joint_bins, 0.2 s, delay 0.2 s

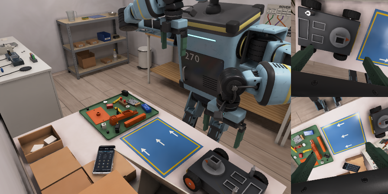R joints 117 7 -67 97 -69 111 -75, 329 22 1252, -4 2 -100, 14 99 2, 110. L joints 105 67 -93 117 90 -89 51, 399 329 1031, 0 1 -100, 1 -100 -1, 110. Torso joints 497. Base. Camera 945 579 1517, -55 -66 -51, -76 65 -2

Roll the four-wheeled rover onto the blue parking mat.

133 146 111 146 134 111 124 255 126 128 127 129 125 131 129 169 128 128 128 128
